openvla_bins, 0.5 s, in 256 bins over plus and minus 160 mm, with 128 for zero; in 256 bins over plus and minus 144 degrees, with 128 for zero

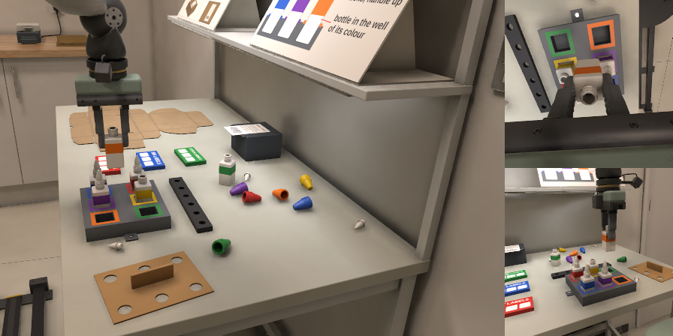R -262 -52 832, -5 92 39, -95 8 -30, 31. Base. Camera 465, 5 -92 -39

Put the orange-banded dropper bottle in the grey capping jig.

113 195 127 128 125 127 48 128 128 128
